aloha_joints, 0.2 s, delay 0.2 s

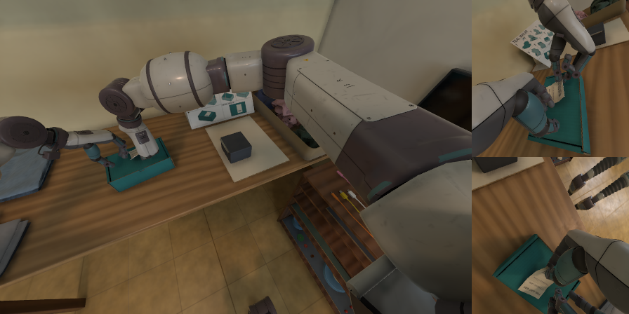R joints 120 17 -100 88 95 -70 -132, 771 124 129, 56 37 -74, -74 -18 -65, 0, tips 22 51 152, 25 67 154, 9 56 78. L joints 98 56 -73 96 89 -52 -18, 783 228 118, 2 -3 -100, -61 79 -4, 32, tips 23 -31 154, 30 -83 155, 6 -83 155. Torso joints 406. Base. Camera 217 -32 594, 59 -27 -76, -42 -91 0
[1.704, 0.974, -1.275, 1.680, 1.552, -0.908, -0.306, 0.27, 0.023, -0.031, 0.154, 0.030, -0.083, 0.155, 0.006, -0.083, 0.155, 2.097, 0.298, -1.741, 1.532, 1.651, -1.220, -2.307, 0.00, 0.022, 0.051, 0.152, 0.025, 0.067, 0.154, 0.009, 0.056, 0.078, 0.406, 0.000, 0.000, 0.000]

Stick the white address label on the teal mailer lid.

[1.752, 0.894, -1.298, 1.718, 1.296, -0.924, 0.123, 0.26, 0.022, -0.032, 0.154, 0.030, -0.084, 0.155, 0.006, -0.083, 0.155, 2.029, 0.326, -1.683, 1.485, 1.746, -1.196, -2.309, 0.00, 0.024, 0.060, 0.149, 0.027, 0.056, 0.150, 0.009, 0.055, 0.079, 0.405, 0.000, 0.000, 0.000]
